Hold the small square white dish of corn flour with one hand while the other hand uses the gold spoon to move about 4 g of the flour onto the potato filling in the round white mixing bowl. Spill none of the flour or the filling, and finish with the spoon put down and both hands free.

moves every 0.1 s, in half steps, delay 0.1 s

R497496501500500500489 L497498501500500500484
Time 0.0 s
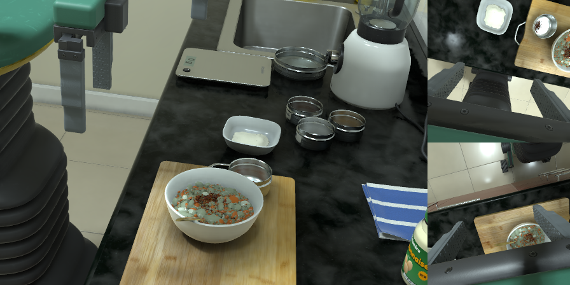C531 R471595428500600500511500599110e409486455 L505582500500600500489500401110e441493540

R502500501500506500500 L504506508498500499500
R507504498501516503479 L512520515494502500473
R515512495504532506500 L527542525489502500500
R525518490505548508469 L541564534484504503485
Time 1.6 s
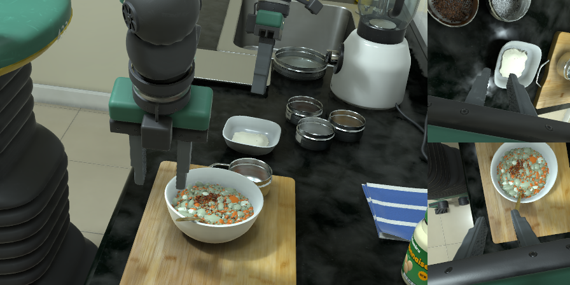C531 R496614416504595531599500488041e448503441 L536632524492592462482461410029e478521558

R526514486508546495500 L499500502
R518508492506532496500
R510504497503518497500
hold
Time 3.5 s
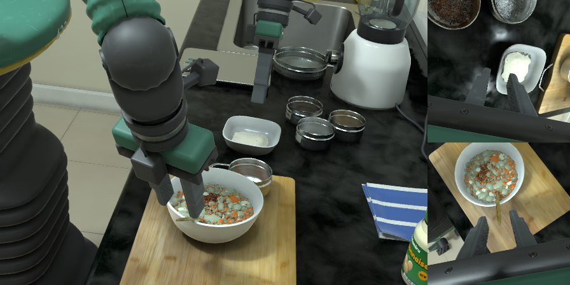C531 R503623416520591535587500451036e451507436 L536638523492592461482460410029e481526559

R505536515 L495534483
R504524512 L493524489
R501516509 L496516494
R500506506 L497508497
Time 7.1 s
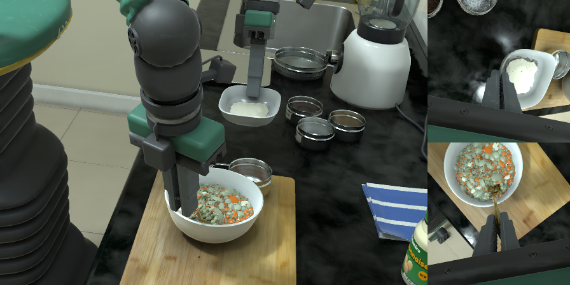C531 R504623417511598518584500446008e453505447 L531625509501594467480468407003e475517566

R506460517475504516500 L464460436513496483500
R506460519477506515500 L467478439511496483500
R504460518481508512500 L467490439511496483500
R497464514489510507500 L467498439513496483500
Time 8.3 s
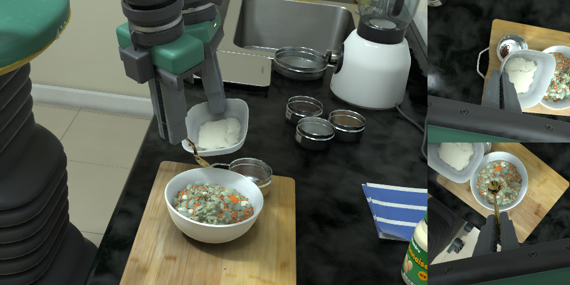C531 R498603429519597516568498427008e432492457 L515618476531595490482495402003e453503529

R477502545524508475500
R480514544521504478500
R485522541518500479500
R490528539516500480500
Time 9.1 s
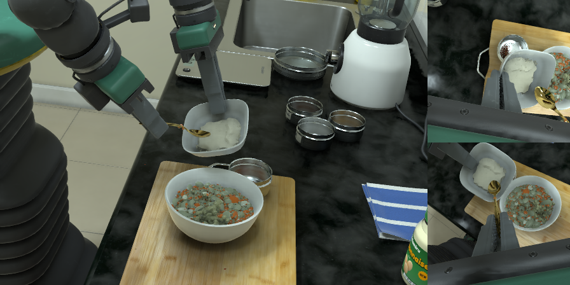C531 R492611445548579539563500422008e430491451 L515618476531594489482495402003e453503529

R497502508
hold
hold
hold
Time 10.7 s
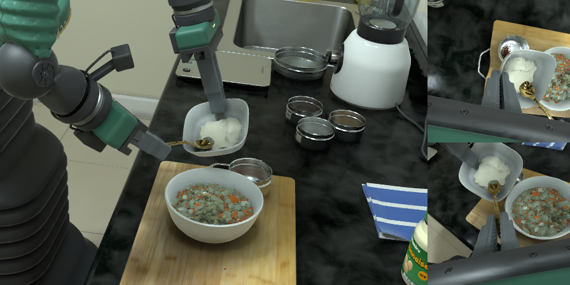C531 R494622449558565550563503422008e450504441 L515618477532594490482496402003e453503528

R505502510509500488500 L497496503
R507502511509500488500
R508502512509500488500
R508504512510500489500
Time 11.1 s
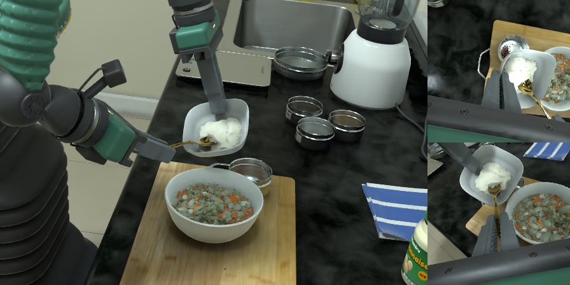C531 R496624451563556554563503423008e455511436 L515618477532594490482496402003e453503528

R510504512511500487500
R510502512509500488500
R512496513505500491500
R515488518
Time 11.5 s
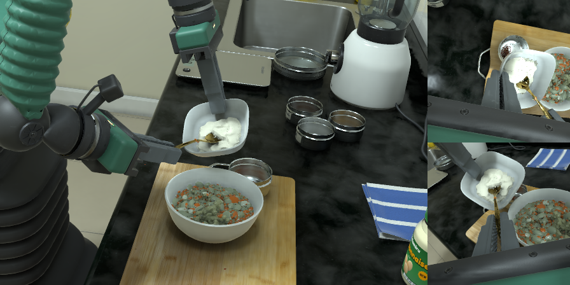C531 R498625453567546558564503423008e459518431 L515618477532594490482496402003e453503528

R513484518
R510484514500500500500
R505486508503500497500
R502488505504500495500
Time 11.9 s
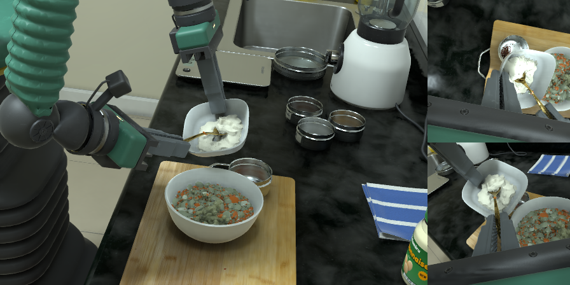C531 R501623455568544558564503423008e459516433 L515618477532594490482496402003e453503528

R499488502505500493500
R499488502505500493500
R499486502504500495500
R496482500
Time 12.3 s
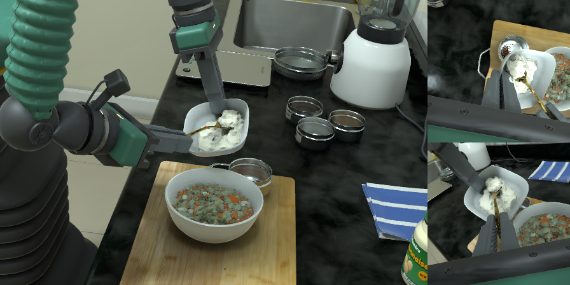C531 R502621456570540560564503423008e459518431 L515618477532594490482496402003e453503528

R488476493497500503500
R482472485493500508500
R478470479492500510500 L497496503498500499500
R477472476492500510500
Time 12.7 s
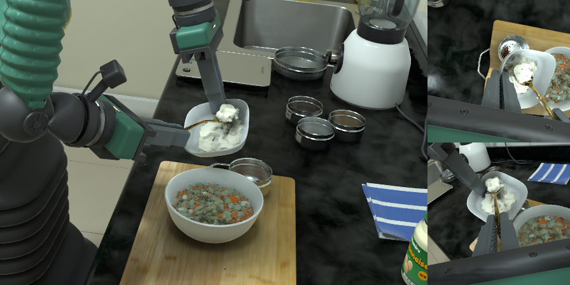C531 R500617454569542559564503423008e455513433 L515618477532594490482496402003e453503528

R483478483493500508500
R490486492496500505500
R494492498
hold
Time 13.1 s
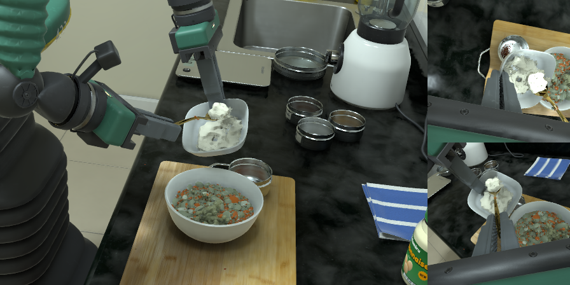C531 R497613450567548557563503423008e449506436 L515618477532594490482495402003e453503528

hold
hold
hold
R496496500495498502500
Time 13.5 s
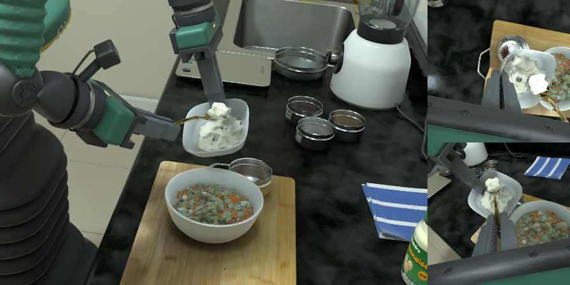C531 R497613449567548557563504423008e449505436 L515618477532594490482495402003e453503528

R492496497492494504500
R489496494489492507500 L497496501497502501500
R486494491484490509500
R485494488481488512500
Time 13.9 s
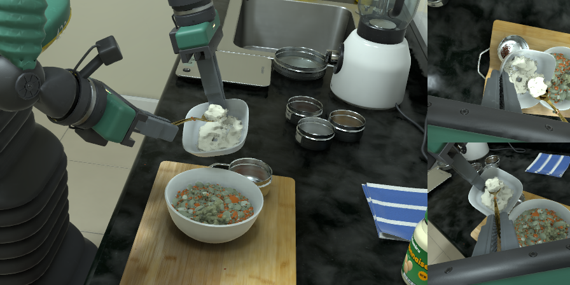C531 R496613449563553557566502425008e447503437 L515618477532594489482495402003e453503529

R485496490479486511500
R485498488479486509500
R486500491482488508500
R489506494486492508500
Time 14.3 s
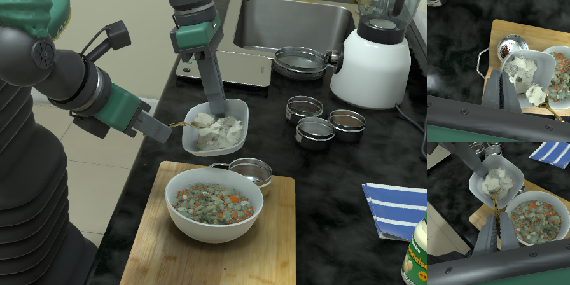C531 R493613446554565554573497431008e442498442 L515618477532594489482495402003e453503529

R494510498492494505500
R499516502
R502520507e525516501
R507522509
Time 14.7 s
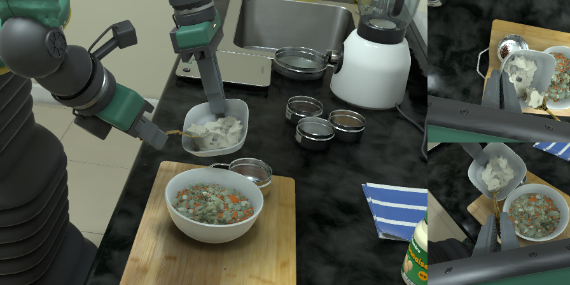C531 R492615445548571552576495435008e442498443 L515618477532594489482495402003e453503529

R510520512
R510516512501500498500
R506512513503500497500
R505508510507500494500
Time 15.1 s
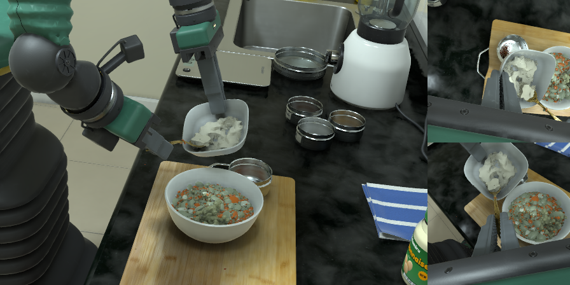C531 R494620446548570552576495435008e447502443 L515618476532594489482495402003e453503529

R504506508510500491500
R504506508512500490500
R504506508512498490500
R505504508510498491500
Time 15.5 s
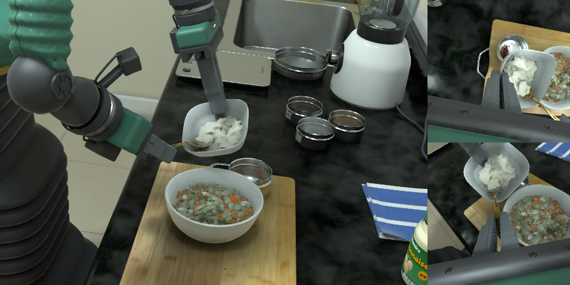C531 R496623448552564556576495435008e452507439 L515618477532594489482495402003e453503529

R505502508510500491500
R505502510510500491500
R506504513510498491500
R508504514512498490500
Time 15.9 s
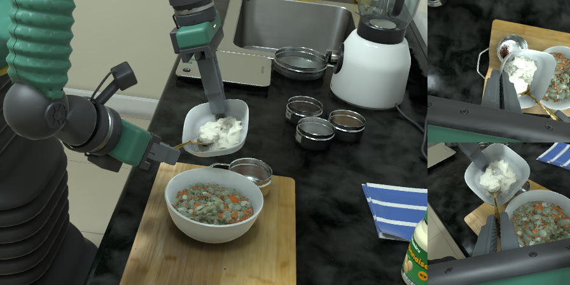C531 R497624449555556561576495435008e455512434 L515618476532594489482495402003e453503529

R508504514512498490500
R509500516510500491500
R510494519
R508490518505506498500
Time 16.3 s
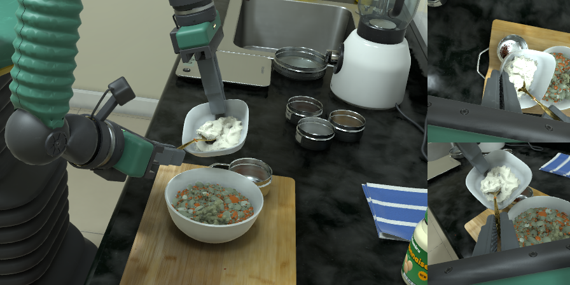C531 R499625452558547566577495436008e459518430 L515618476532594489482495402003e453503529

R507486515508512501500
R505484515513522505500
R505484515515528506500
R503486510513520500500
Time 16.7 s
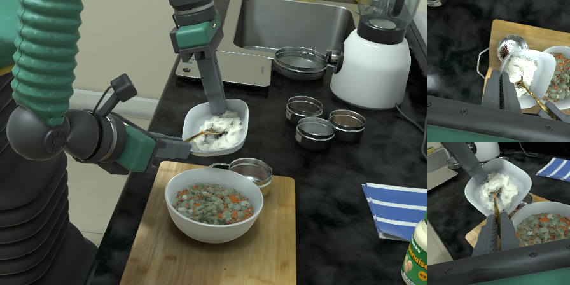C531 R501623455564543564571500429008e458518430 L515618476532594489482494402003e453503529

R500484506508508496500
R499484502
R496482499
R488478491499500502500
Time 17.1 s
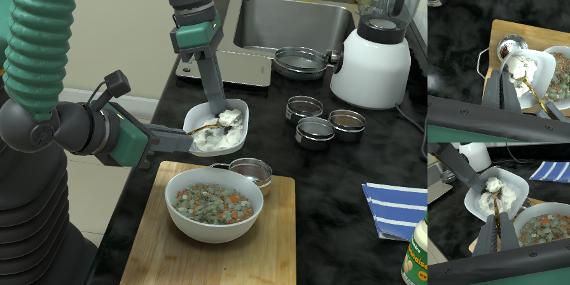C531 R502621456569539560564505423008e458517430 L515618476532594489482495402003e453503529

R482472485495500507500
R478468479492500510500
R476470478490500511500
R482478485493500508500
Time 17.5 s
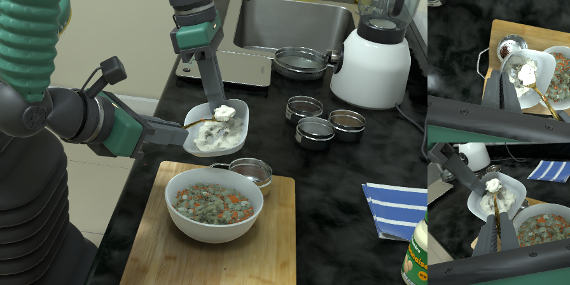C531 R499616452568544559564505423008e452510432 L515618476531594489482495402003e453503529

R490486492496500505500
hold
R498496499
hold
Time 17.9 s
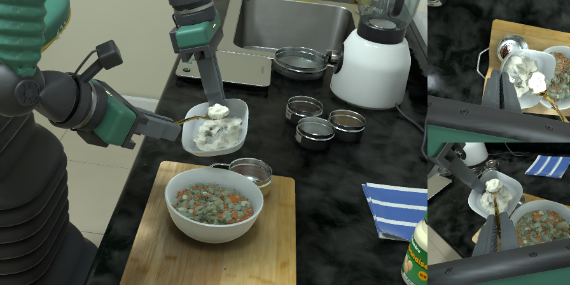C531 R497613450566549557563505423008e448505434 L515618477532594489482495402003e453503529

hold
hold
hold
R493496502499502504500
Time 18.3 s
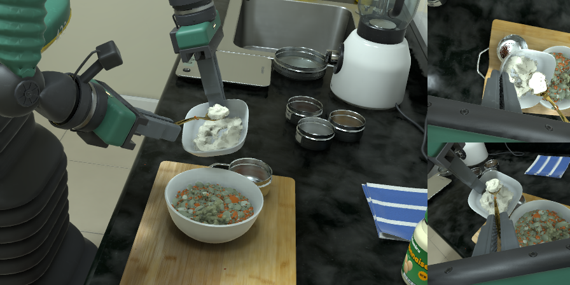C531 R497613450566549557563505423008e448505434 L515618476532594489482495402003e453503529

R489496500497504508500
R483496500498508512500
R478496501496512516500
R477496500495514519500
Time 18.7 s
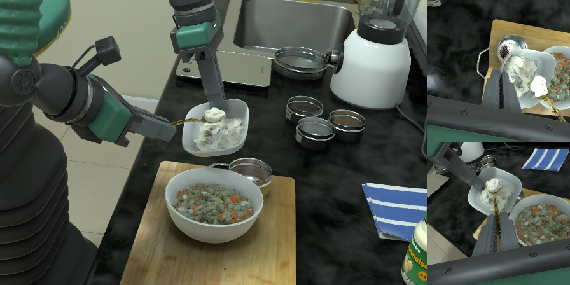C531 R495613449565554554559508420008e445503436 L515618476531594489482495402003e453503529

R475498499494514523500
R477500500496512522500
R481502499496510518500
R488508498497508514500
